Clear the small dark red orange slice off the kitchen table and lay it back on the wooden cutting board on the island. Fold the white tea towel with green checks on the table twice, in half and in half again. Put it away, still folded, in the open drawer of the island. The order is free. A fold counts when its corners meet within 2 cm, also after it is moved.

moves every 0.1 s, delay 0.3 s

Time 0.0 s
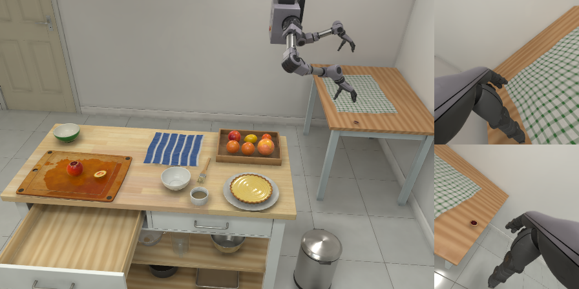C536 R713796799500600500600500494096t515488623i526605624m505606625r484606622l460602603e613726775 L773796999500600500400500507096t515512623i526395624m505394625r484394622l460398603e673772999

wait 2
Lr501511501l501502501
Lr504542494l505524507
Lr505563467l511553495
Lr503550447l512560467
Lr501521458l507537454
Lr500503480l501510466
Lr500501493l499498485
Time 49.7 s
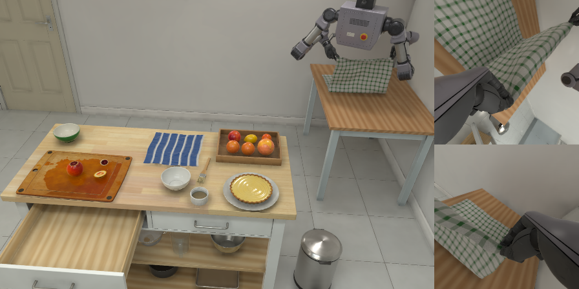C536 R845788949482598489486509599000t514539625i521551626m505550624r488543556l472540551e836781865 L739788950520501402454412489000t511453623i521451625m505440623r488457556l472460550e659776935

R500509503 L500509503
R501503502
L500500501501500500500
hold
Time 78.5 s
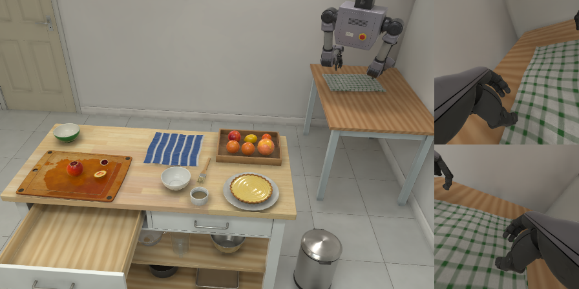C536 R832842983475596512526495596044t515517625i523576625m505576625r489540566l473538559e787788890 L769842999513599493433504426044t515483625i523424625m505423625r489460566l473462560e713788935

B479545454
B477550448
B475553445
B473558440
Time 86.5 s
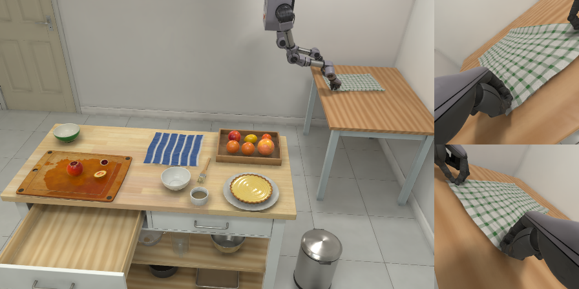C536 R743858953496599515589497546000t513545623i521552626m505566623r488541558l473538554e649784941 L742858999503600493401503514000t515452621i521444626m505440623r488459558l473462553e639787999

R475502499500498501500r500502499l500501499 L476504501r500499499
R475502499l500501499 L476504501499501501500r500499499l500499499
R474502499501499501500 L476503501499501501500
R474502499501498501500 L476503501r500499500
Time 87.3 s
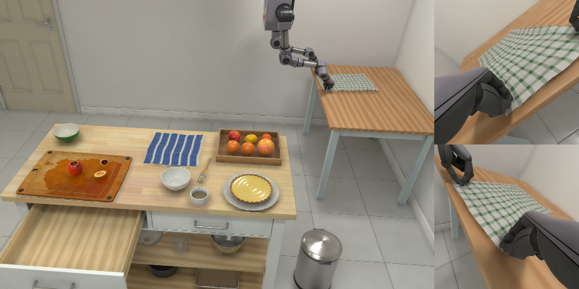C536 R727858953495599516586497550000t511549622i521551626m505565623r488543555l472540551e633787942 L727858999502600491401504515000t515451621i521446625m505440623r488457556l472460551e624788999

R479501499 L481503500499501501500t502489496
R488501498 L488503500m500504498
hold
Lm500505498
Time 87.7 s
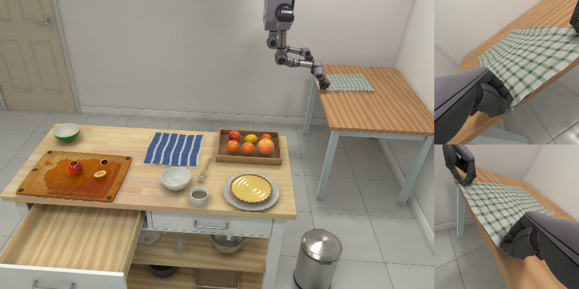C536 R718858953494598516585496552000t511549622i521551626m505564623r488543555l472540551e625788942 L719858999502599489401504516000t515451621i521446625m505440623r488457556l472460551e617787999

hold
R497502499
R494502499500500501500
R491502499
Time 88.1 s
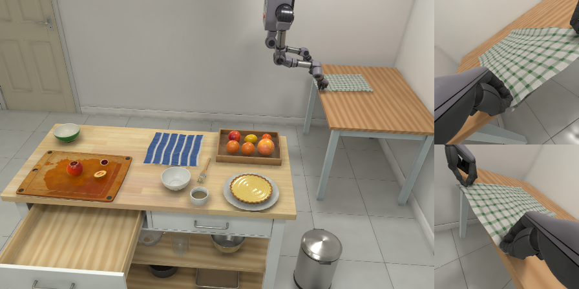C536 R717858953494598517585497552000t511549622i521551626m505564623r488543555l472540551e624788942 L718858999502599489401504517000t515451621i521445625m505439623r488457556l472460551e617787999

R489502499501500501500 Li499512496
R490502499
R493502499 Lt503489495
Lm500506498
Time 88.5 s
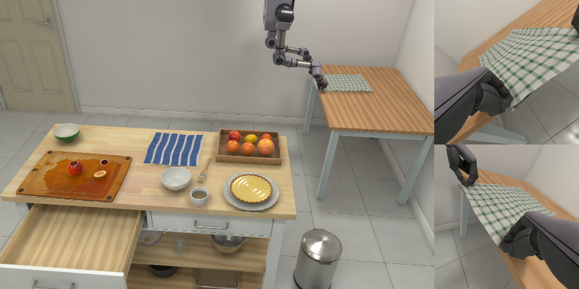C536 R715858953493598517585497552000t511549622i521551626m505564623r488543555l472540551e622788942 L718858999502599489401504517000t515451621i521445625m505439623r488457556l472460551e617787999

R497502499500500501500
Li499512495
R497499499501499501500t505512495i499488496m500498500r500500501 L497500501498501501500t503490495i499511495m500505498
R497491499505498501500t504497500i500501500m500503501r500498504l500499503 L497493502494503501500t501504500i500500498m500498500r500502503l500501503
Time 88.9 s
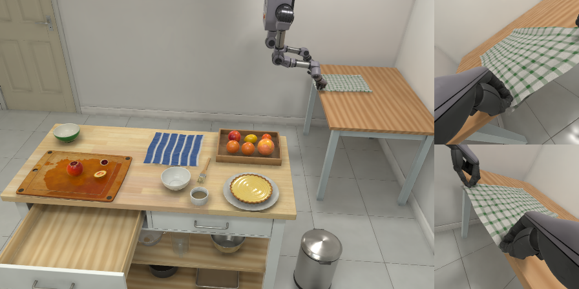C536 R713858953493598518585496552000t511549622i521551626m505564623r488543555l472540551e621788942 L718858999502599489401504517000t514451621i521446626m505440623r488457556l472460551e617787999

R498485498509498499500t501477503i502518501m500510502r500499506l501497506 L498487502492505499500t501523503i501486500m500488501r500501505l501502507
R498483499509500495500t501470502i503527500m500512502r500498508l500499505 L497485501492504494500t501529504i502481501m500483502r500503507l500501506
R496487500507503491500t503474501m500510501l500499505 L495488500496502490500t500527503i502481501r500502507l500501505
R493492502504506487500r500499504l500500504 L491492500500500487500i501488500r500501505l500501503
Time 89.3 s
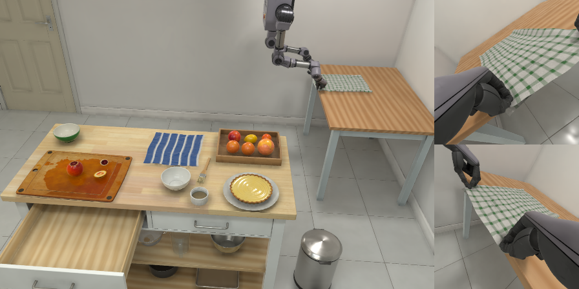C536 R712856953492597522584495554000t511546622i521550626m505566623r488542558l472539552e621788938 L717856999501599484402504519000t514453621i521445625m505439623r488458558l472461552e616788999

R493496502502508485500r500499502 L492495500502499484500
R494496502502509484500 L493496499503498482500l500500501
R493497502502509485500 L492497500503497483500
R494497502501508486500 L492497499503497485500
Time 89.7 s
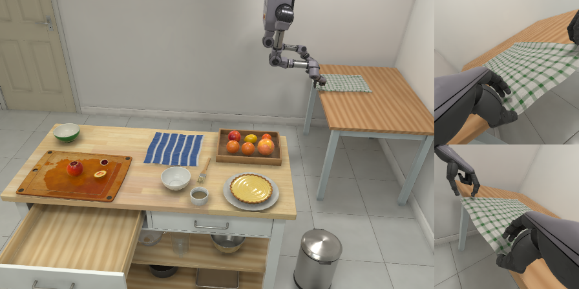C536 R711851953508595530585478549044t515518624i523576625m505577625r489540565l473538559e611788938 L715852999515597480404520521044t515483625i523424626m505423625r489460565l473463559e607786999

R495498501501507490500 L494498500503498488500
R498499501500504495500
R500500500500501498500
hold
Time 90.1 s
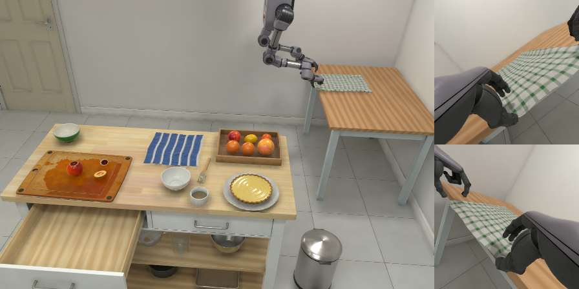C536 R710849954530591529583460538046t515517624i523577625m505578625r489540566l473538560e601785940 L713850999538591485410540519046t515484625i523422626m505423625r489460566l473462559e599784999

hold
R500502502499501496500t500497500i500503500m500503500 L499502499500503497500t500502500i500498500m500498500
R500504504498501492500t500495500i501505500m500505500 L499504498500505494500t500505500i501495500m500495500
R499505506498502489500 L499506498501507492500t500508500i501492500m500491500
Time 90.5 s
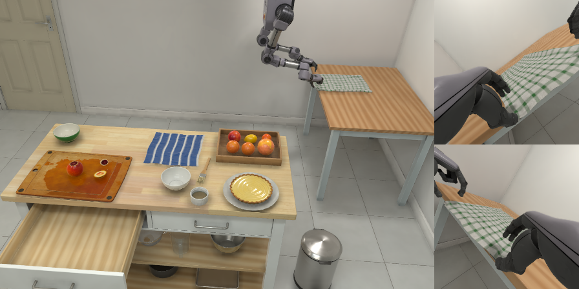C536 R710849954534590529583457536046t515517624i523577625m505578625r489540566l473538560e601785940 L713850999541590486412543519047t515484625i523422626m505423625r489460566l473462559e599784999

R499505506497502489500 L499506498501508492500t500509500i501491500m500491500
R500506505497502488500 L499507498501508492500
R500507506498502488500 L499507498500508492500
R501511505498501490500 L500511497500507493500
